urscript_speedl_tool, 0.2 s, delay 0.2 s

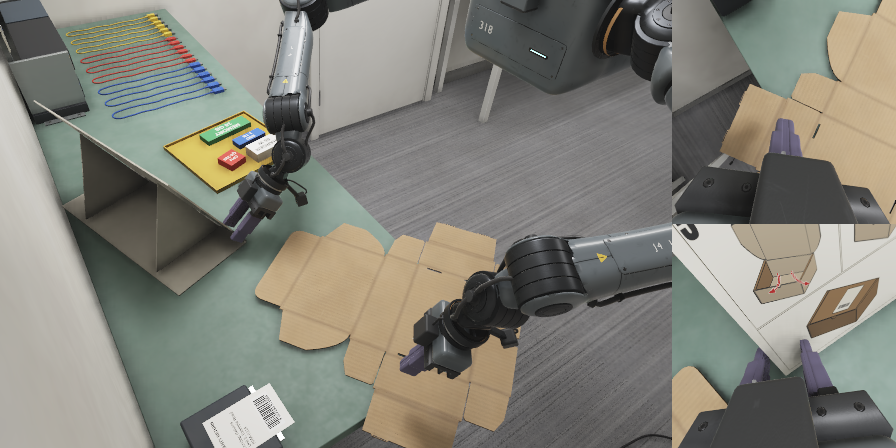R -196 754 745, -59 74 -31, -46 0 89, 41. L 141 699 393, -40 91 5, 12 0 99, 0. Base. Camera 1622, 2 70 71, 100 -3 0

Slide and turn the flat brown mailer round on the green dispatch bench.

speedl(in_tool([0.050, 0.087, 0.047, -0.13, 0.00, 0.14]), a=5) # right
rq_move(146) # right
speedl(in_tool([0.000, 0.000, 0.000, 0.00, 0.00, 0.00]), a=5) # left
rq_move(254) # left
set_base([0.000, 0.000, 0.00])
